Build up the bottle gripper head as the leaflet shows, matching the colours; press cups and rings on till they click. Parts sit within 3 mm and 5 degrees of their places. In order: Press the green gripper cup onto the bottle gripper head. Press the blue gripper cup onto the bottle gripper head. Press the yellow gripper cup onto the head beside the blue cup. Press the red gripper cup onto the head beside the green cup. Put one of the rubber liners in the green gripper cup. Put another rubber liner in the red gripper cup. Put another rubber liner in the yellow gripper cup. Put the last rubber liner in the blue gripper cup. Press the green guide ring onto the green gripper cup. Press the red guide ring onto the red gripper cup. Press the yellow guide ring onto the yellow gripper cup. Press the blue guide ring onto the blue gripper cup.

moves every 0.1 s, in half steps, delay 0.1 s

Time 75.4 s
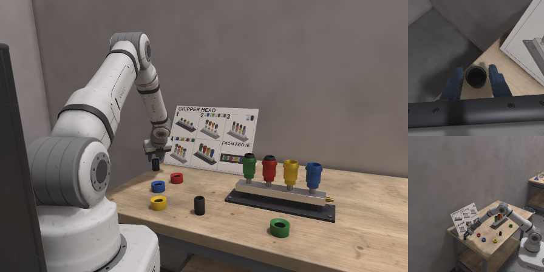C513 R442596544474576560592500540035e450485444

hold
hold
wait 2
R504470498
R508438495
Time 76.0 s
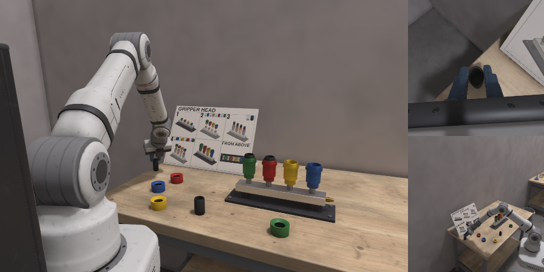C513 R442596544474576560592500540023e450485444

R520408486502502501500
R532402475
R549406464500502500500
R561416453498502499500
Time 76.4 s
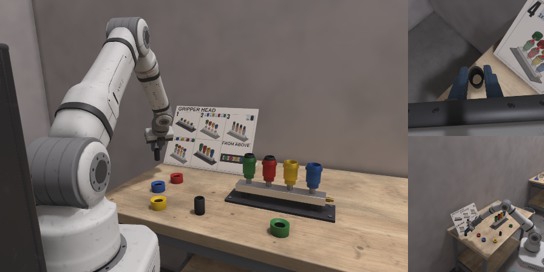C513 R446580542474575561592500539023e451475436

R573434444498504499500
R583446440500504500500
R587462436500504500500
R591470433500506500500
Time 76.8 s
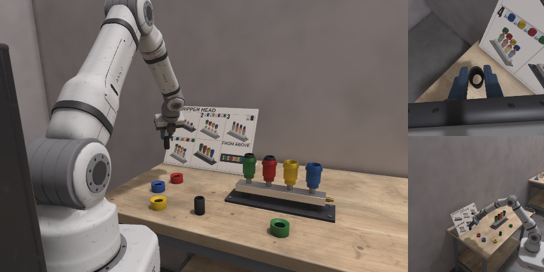C513 R460566531476575561593500537023e457464424

R590476431500506500500
R592476432500506500500
R592476432498508499500
R592478432497508501500
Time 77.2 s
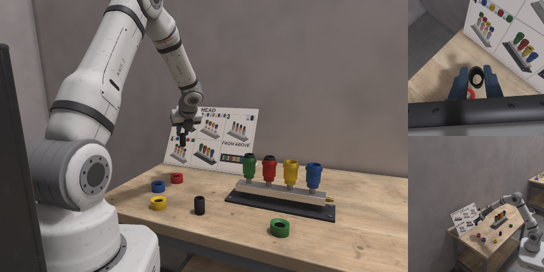C513 R478560518478575562594500533023e463458414

R590478431500508500500
R592478432500508500500
R592478432500510500500
R592478432498510499500
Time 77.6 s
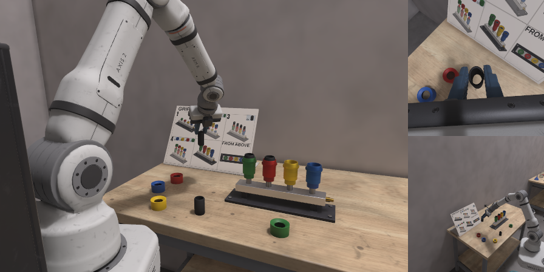C513 R497556504481575563596500528023e469454405

R592478432498510499500
R594476433498510499500
R592476432500510500500
R592478432500510500500
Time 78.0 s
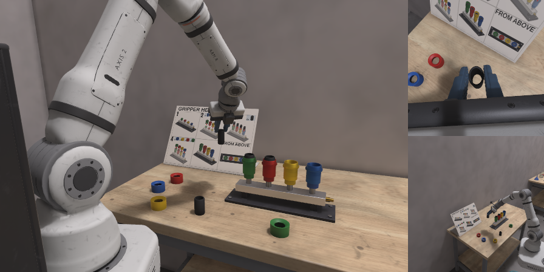C513 R515551491486576564598500521023e474452397

R592478432500510500500
R592478432500510500500
R592478432500512500500
R592482432498512499500
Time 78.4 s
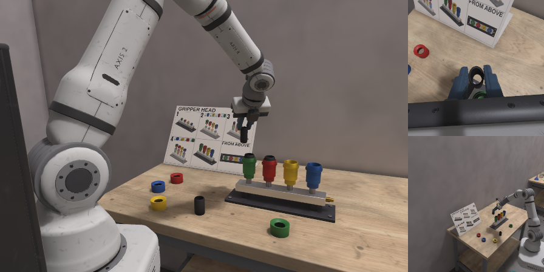C513 R534547477490575565599500515023e479452390

R594488433498510499500
R594496433500510500500
R591514433500510500500
R580530441500508500500
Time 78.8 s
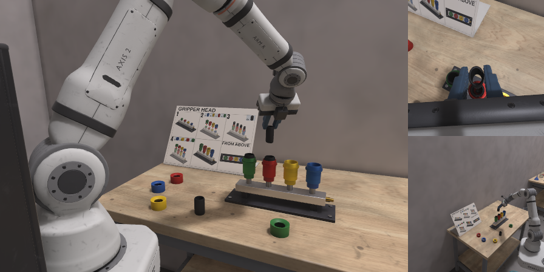C513 R553544464495575565600500507023e486453385

R555548458
R531554476498504499500
R510538492
R501514498
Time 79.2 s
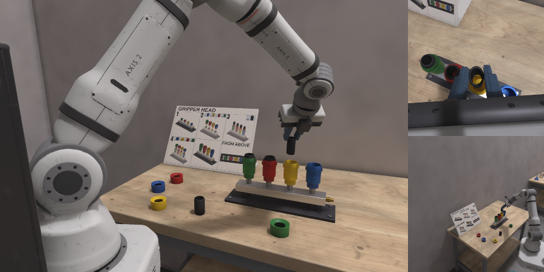C513 R565553455497576565600501503023e495458384

hold
hold
R500508500
R498516499
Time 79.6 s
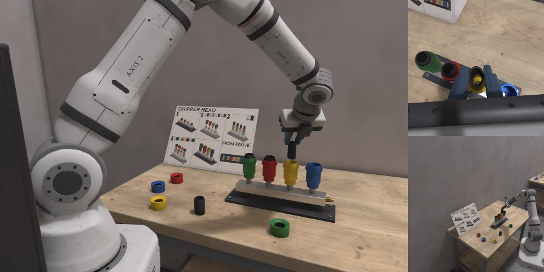C513 R566554454498576565600500503023e496459384

R499528497
R501534498
R500542500
R500544500
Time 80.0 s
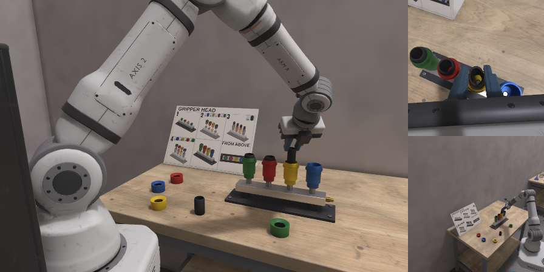C513 R566560454498576565600500503023e498460385

R500540500
R500528500
R498516499
hold
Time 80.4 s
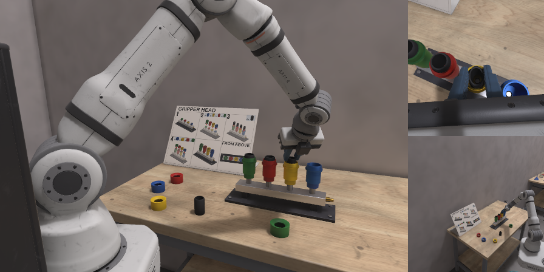C513 R566567454498576565600500503023e501463386

hold
hold
R500498500500500500517
hold
hold
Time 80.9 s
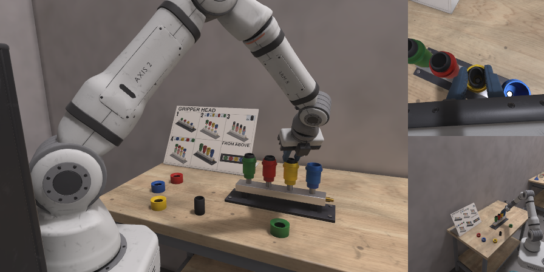C513 R565568454498576565600500502030e501464387

R500500500
hold
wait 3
R487484499500498500500
R468470495500496500500
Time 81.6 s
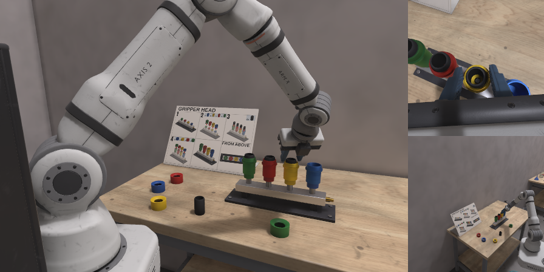C513 R565568454498576565600500503040e501464386

R436472490498492499500
R409492485497488501506
R393512485496486500500
R391524484496486500500
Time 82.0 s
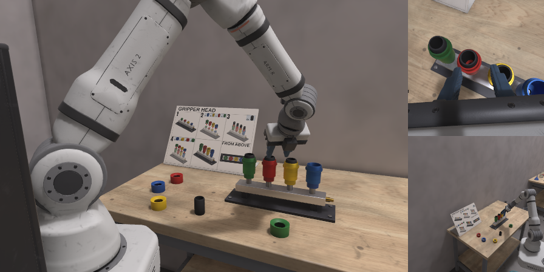C513 R552564452494577564600500509046e494457384

R391532484496486500500
R392536482497484501500
R392538482497482501500
R392538482496482500500
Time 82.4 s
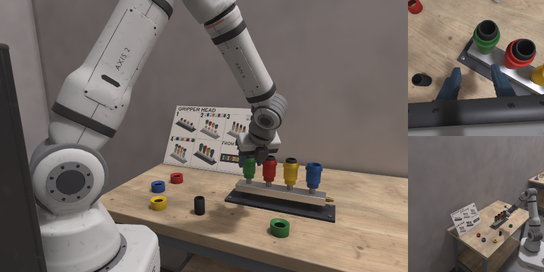C513 R530570448489578562598500519046e485453384

R394540483495482501500
R395544484496480500500
R398550483496480500500
R404554485496480500500
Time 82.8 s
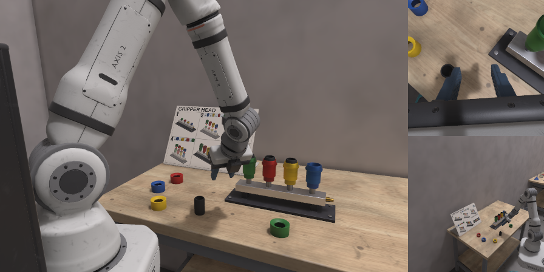C513 R508579445482580557595499531046e481451385

R427556486497484501500
R452552490499488502500
R477534496
R491512499500498500500
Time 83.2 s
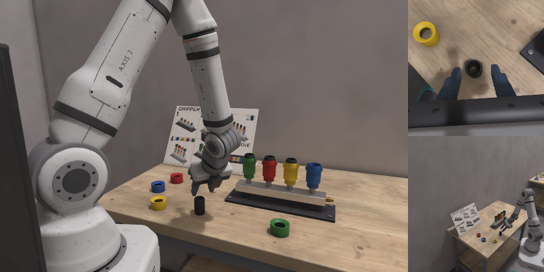C513 R495589442476581554591500541046e483454391

hold
hold
hold
R496510511
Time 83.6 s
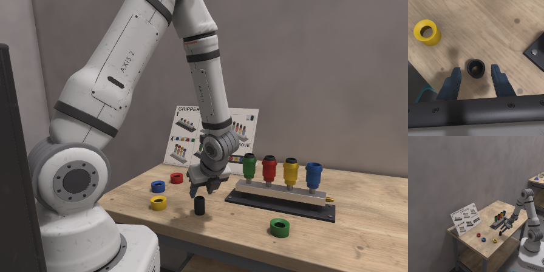C513 R495590442476581554591500541046e484455392

R489520522
R488528523
R493528515
R497518505
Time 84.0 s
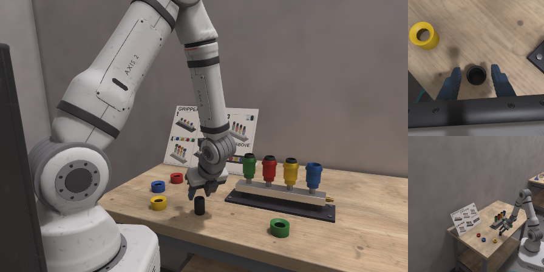C513 R493594446476581554591500541046e485457396

hold
hold
R500500500500500500475
hold
hold
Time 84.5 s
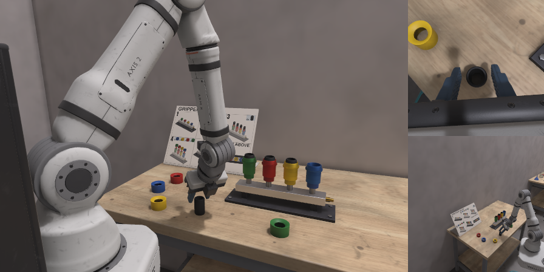C513 R493596446476581554591500541045e487459398

hold
hold
hold
hold
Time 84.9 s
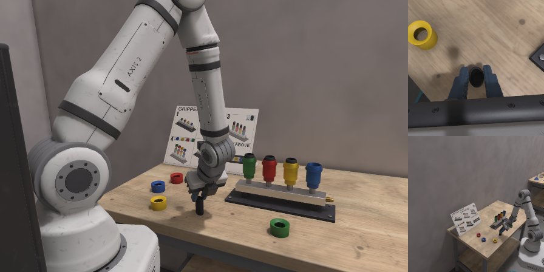C513 R493596446476581554591500541023e487459398

hold
R509474496500502500500
R524446491500504500500
R548426482500510500500
R568424476500514500500
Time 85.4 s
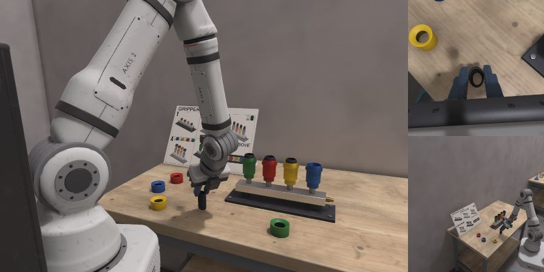C513 R496589445477581554592500539023e484456394

R586430472500516500500
R592434471500516500500
R596440476500516500500
R598444484500516500500
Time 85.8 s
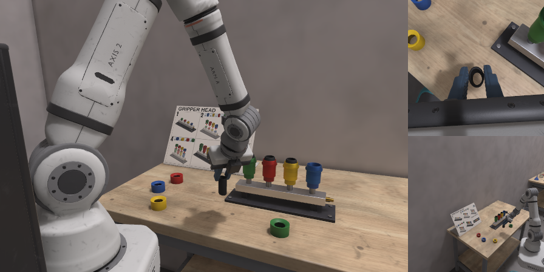C513 R513575440483581557596500529023e480450383

R602450493498514499500
R605452500498514499500
R605454507500512500500
R606456510500512500500
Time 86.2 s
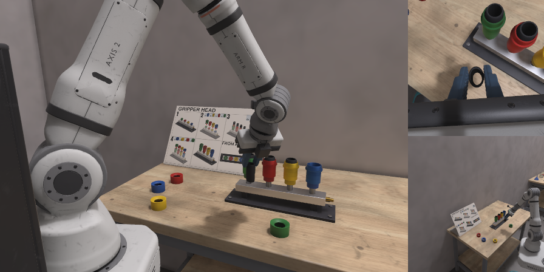C513 R533565439489581557598500519023e481449378

R607458515501512498500
R608460518501512498500
R606462522501510498500
R608466523500510500500
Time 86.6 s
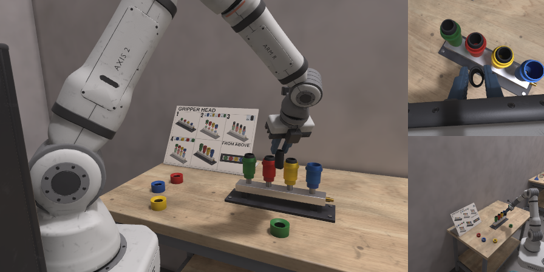C513 R555556442493581558599500511023e488453379

R608474523500510500500
R603484519500508500500
R580504515501506498500
R554518511501504498500
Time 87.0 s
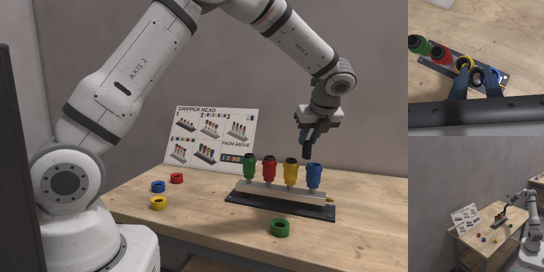C513 R576552446496581558600501506023e499461382

R526516506
hold
hold
R498500499
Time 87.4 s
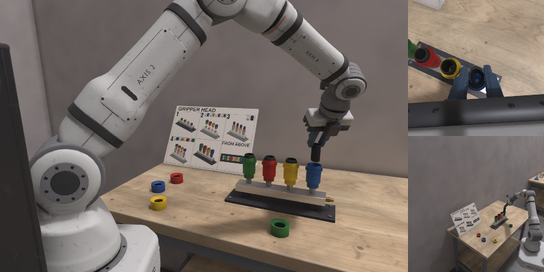C513 R581555447497581558600500504023e505465384

hold
R498504499
R496510500
R497520501
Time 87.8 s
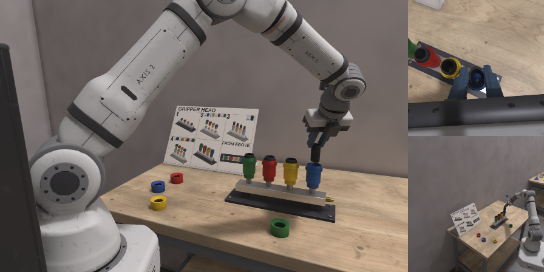C513 R581555447497581559600500504023e505465383

R500532500
R500540500
R500544500
R500540500
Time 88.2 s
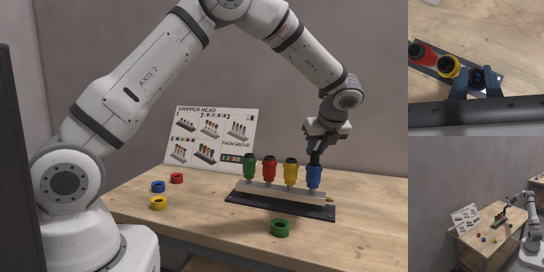C513 R580562447497581559600500504023e506467384

R500534500
R500522500
R498510499
hold
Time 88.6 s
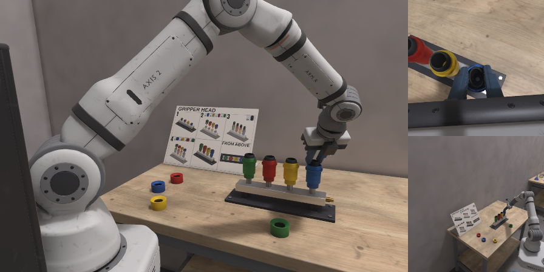C513 R580568447497581559600500505023e509470385

hold
hold
R500500500500500500517
hold
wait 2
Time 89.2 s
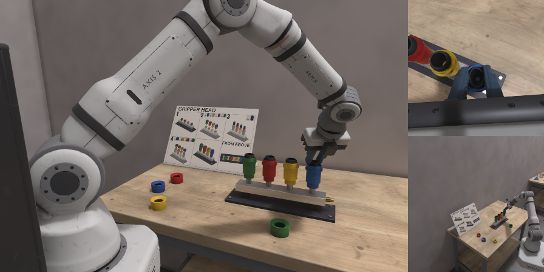C513 R580568447497581559600500504027e509470385

R500500500
hold
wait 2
R492484493500504500500
R484474484500508500500
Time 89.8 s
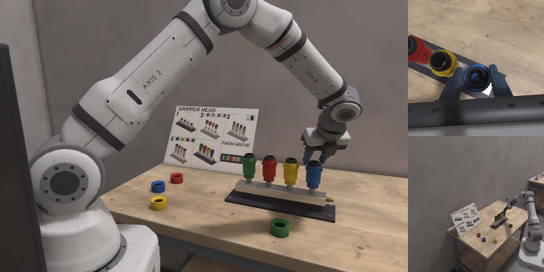C513 R580568447497581559600500504040e509470385

R465482465500516500500
R449506449500524500524
R438530440502530501500
R434544435503530499500
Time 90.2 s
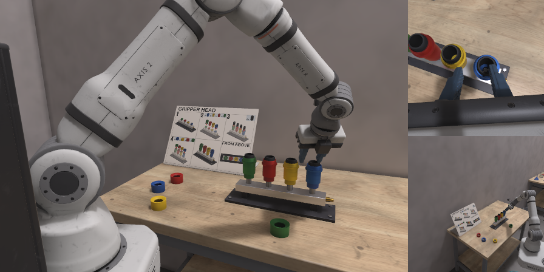C513 R574566441503581559600500494040e502463381

R434554435500530500500
R438558437500530500500
R438560440500530500500
R440564441500530500500
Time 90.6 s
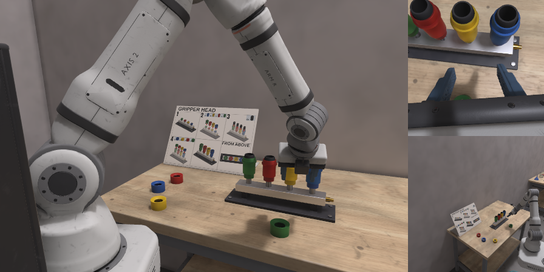C513 R562575428516580558596500473064e495457377

R445566444500528500500
R451566450500526500500
R464564462500518500500
R477556477500512500500
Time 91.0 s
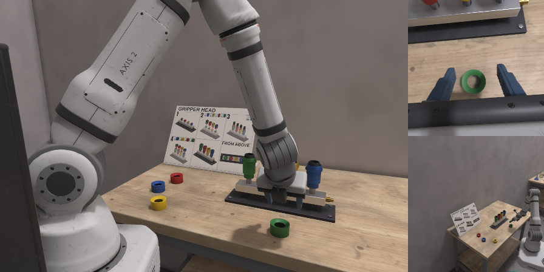C513 R551588417528580554589500454064e497457375

R490534489
hold
hold
hold
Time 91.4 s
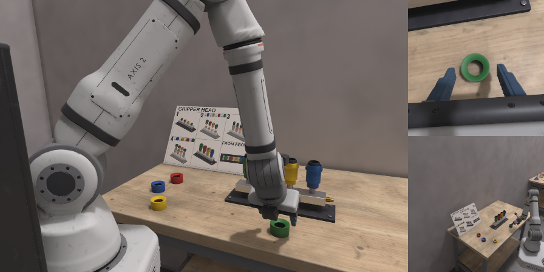C513 R547596414530580552586500450064e501461375

hold
R502500501
hold
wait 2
R505512515
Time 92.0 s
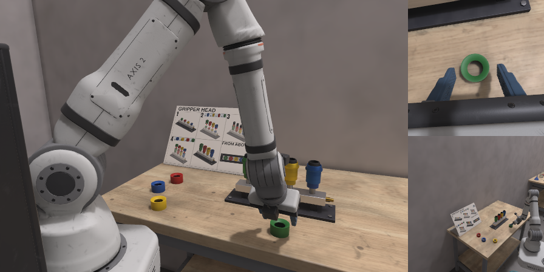C513 R548596414530580552587500450064e501461376

R511526525
R509536524
R504534512
R502522504
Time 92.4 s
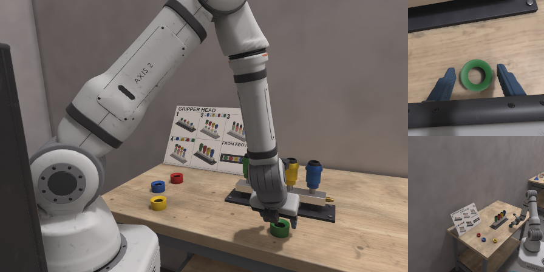C513 R549601418530580552587500450064e505464379

hold
hold
R498498499500500500476
hold
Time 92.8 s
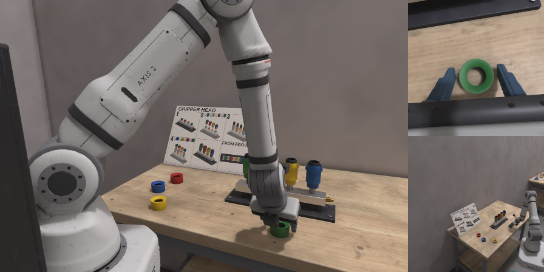C513 R549603418530580552586500450064e507467380

hold
R500500500
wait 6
R498500499
hold
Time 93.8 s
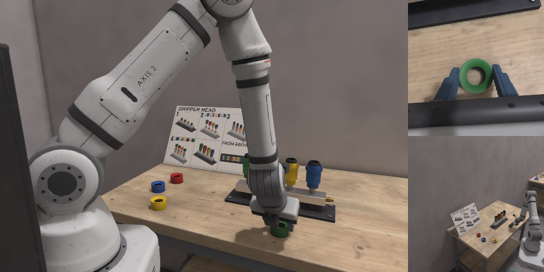C513 R549603418530580552586500450050e507467380

hold
hold
R500472504500498500500
R497442512500496500500
R491414530500488500500
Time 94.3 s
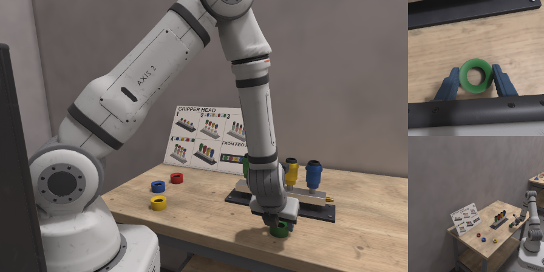C513 R549602418530580552587500450050e506465379

R487406548500482500500
R485404563500476500500
R482408573500472500500
R480416577500470500500
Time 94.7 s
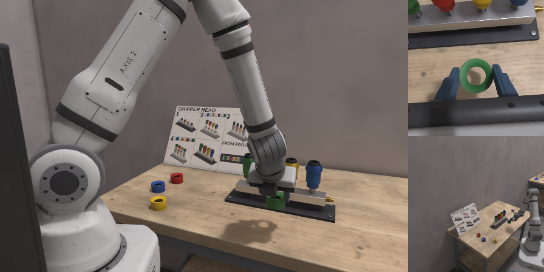C513 R547584426524580555592500460050e491455379

R479420581500468500500
R476424586501468503500
R477426589501466503500
R476432591500466500500
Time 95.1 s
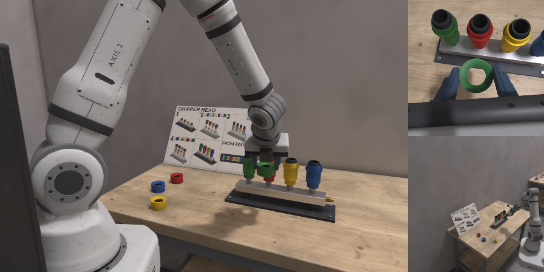C513 R542567443512580559598500481050e481450380

R475440592500466500500
R475460588502468501500
R479484578502472501500
R486516555502482501500
